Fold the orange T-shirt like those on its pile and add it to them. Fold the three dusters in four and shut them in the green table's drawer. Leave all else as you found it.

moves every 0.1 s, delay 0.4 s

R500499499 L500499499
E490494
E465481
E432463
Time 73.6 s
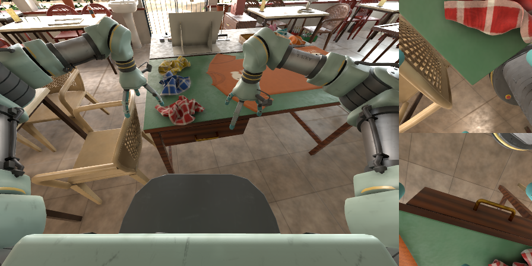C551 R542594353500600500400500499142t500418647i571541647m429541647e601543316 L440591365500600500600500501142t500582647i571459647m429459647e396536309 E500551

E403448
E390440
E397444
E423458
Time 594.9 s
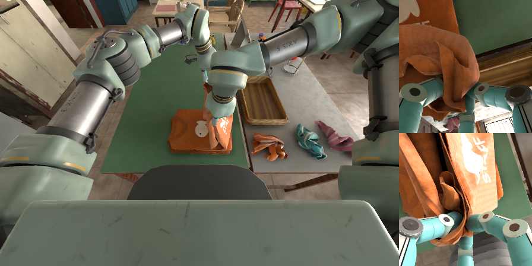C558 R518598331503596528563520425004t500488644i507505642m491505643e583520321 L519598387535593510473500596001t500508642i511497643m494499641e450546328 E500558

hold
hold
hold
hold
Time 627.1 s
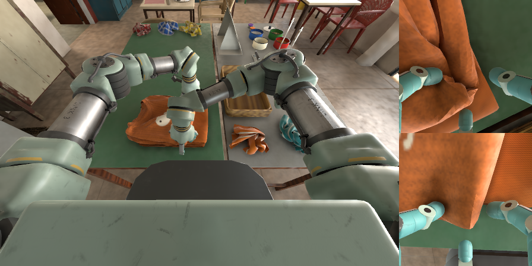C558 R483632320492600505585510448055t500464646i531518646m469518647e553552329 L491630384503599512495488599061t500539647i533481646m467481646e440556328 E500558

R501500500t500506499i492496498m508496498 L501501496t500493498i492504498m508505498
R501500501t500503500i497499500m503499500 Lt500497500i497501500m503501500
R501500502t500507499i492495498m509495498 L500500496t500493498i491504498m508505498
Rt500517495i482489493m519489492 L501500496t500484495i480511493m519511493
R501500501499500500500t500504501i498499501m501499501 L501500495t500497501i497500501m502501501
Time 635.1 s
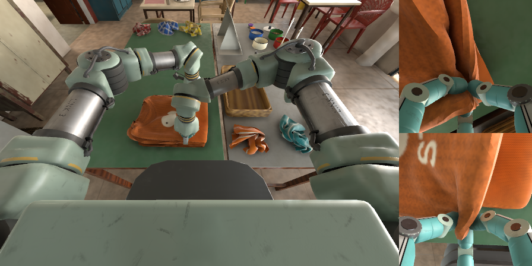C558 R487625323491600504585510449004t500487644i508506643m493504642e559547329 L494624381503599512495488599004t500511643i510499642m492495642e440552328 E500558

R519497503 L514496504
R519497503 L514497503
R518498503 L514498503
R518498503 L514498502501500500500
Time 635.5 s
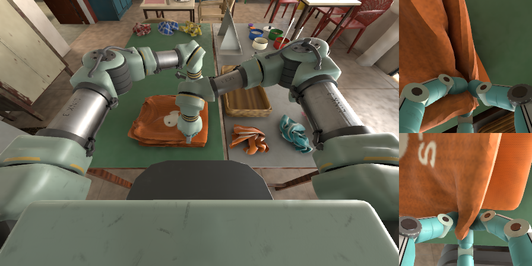C558 R491624325491600504585510448004t500487644i508506643m493504642e562546329 L497624382503599512495488599004t500511643i510499642m492495642e443552328 E500558

R518499503500500502500 L514498503501500501500
R518501503500500505500 L513500502502500503500
R518503502500500508500 L513502502502500505500
R518505501500500509500 L513505502503500506500
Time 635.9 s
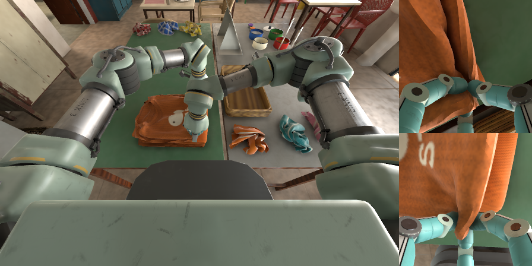C558 R497624326491599504585510449004t500487644i508506643m493504642e569545328 L502623384503599512495488599004t500511643i510499642m492495642e450552328 E500558

R518507501500500510500 L514506502503499506500
R517510501500500510500 L514509502503499507500
R516511501501500510500 L512509501503499507500
R513510500500499509500 L510509500502500506500
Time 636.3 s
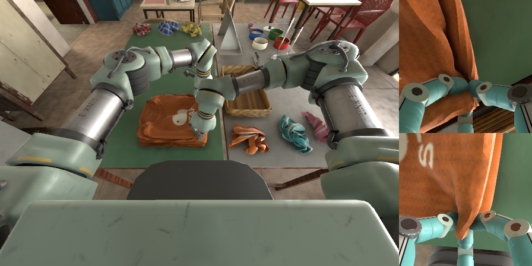C558 R502624327485599504584515449004t500487644i508506643m493504642e577547327 L506624385500599514496486599004t500511643i510499642m492495642e455552328 E500558

R510508500500500507500 L507507499502500504500
R506505500500500505500 L504504499
hold
hold
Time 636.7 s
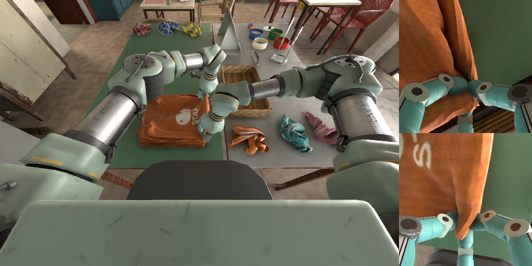C558 R507628328474597504582524449004t500486644i508506643m493504642e589552323 L510627386492598517496483598004t500511643i510500642m492495642e465554326 E500558

hold
hold
hold
L499498497
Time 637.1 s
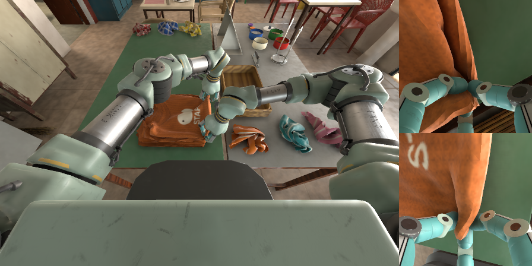C558 R509630328469595504581529449004t500486644i508506643m493503642e595556320 L511629387490598518496482598004t500511643i510500642m492495642e470556325 E500558

R498499499 L498498497
hold
hold
hold
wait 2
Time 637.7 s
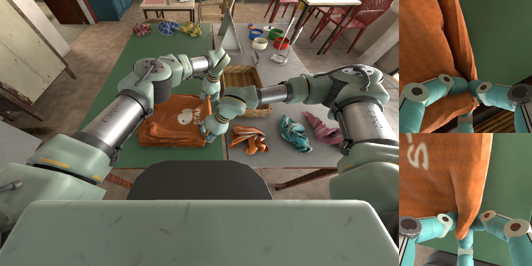C558 R509630328469595504581529449004t500486644i508506643m493503642e595556320 L512629387490598518496482598004t500511643i510500642m492495642e470556325 E500558

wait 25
L498499498
R499500499t500524485i473483476 Lt500479486m528517477
Rt500523486i474484478m526486478 Lt500480487i471511478m527516478
R500500498t500522487i475484479m525486479 Li472511479m526516479
Rt500517491i481488486m518490486 L499499498t500486492i479507487m520512487
Rt500503498i497497498m502499498 Lt500499499i494498498m504503498
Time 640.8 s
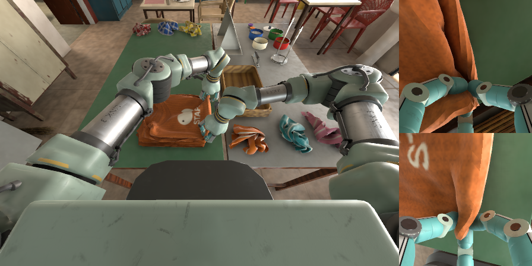C558 R509630328469595504581529449004t500486644i508506643m493503642e595556320 L511629387490598518496482598004t500511643i510500642m492495642e470556325 E500558

Rt500494502i509504503m490506503 L499499498t500508503i506491504m492496504
Rt500493503i511505504m488507505 Lt500509503i508489504m491495504
Rt500493503i511505504m487508505 Lt500509503i508489503m491495503
Rt500494501i509504502m491505502 Lt500506501i507493501m492495501
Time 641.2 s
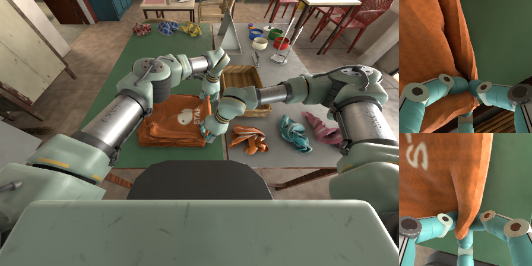C558 R509630328469595504581529449005t500486644i508506643m493504642e595557320 L511629387490598518496482598005t500512643i510500643m491495643e470556325 E500558

Ri504502500m496502500 L498499498i504498500m496498500
R499499498t500498500 Lt500501500i502500500
hold
Rt500497500i502501500m498501500 Lt500502500i502499500m498499500
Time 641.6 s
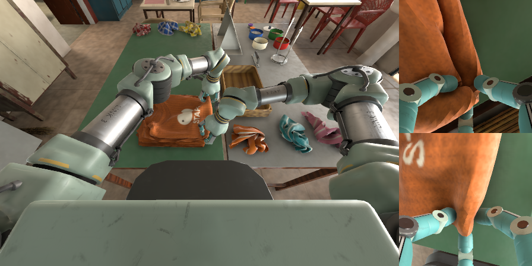C558 R509630328469595504581529449026t500479647i518511647m482511647e595557320 L511629387490598518496482598025t500521647i517489646m483490647e470556325 E500558

L499498499
hold
Rm499501500 Lt500501500
Rt500498500i502501500m498501500 Lt500502500i502499500m498499500
R499499497 L498498499t500502500
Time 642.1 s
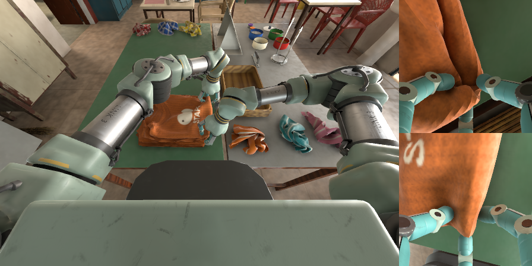C558 R509630328469595504581529449033t500475647i521512646m479512647e595557320 L511629387490598518496482598031t500523647i520488646m479488647e470556325 E500558

R500499495i502501500m498501500 L498498500502500499500m499499500
R500499490 L498498504503500498500
R500499485t500499500i501501500m499501500 L498498508504500497500t500501500
R500498480m499501500 L498497512505501497500
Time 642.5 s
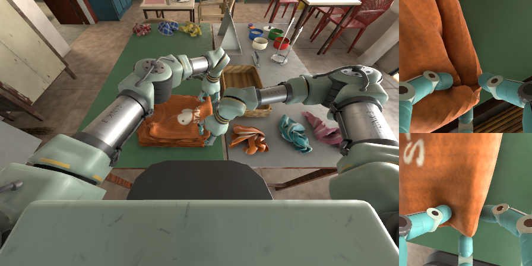C558 R509630328469595504581529449038t500472647i523513647m477513647e595557320 L511629387490598518496482598036t500526647i522487646m477487647e471556325 E500558

R500498477t500499500i501501500m499501500 L497497514505501497500
R501498477e500498500 L498496513505501497500
R501497479t500499500i501501500m499501500e500497500 L498496511505500496500t500502500i502499500m498499500
R501493484500503498500e499497501 L498493507504500496500
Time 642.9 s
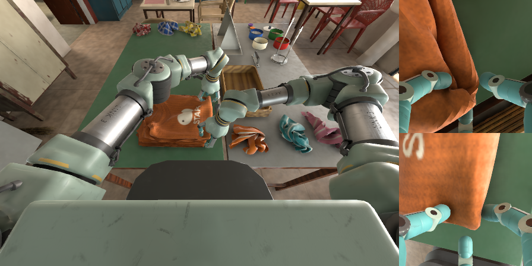C558 R510630325469595504581529449041t500471647i525514647m475514647e595557320 L511629389492597521496479598038t500527647i523487646m477486647e470557325 E500558

R501488488499505497500t500498500i502501500m498501500e495495502 L496488505502500496500t500503500i503498500m497498500
R500480491498508496500e495487504 L495481502500501496500m498499500
R500473493497510496500t500498500m498501500 L495474500499501495500t500502500i503498500m498499500
R500465495497511495500 L493467500499501495500i502499500
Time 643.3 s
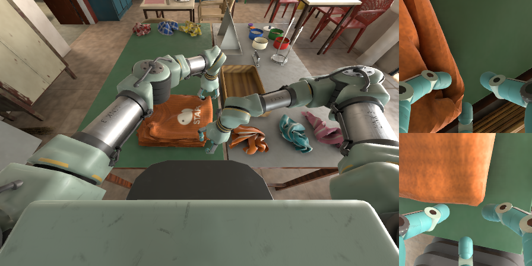C558 R510630318469595504581529449044t500470647i526515647m474515647e596557320 L511628394495596526496474596040t500528647i524486646m476486647e469557325 E500558

R501462496497511495500t500499500i501500500 L491464499498501496500t500502500i502499500m498499500
R502463497497511495500t500499500 L490465499498501496500m498499500
R503466498497512495500 L489468498497501497500
R504470500497514496500 L487472496497500498500
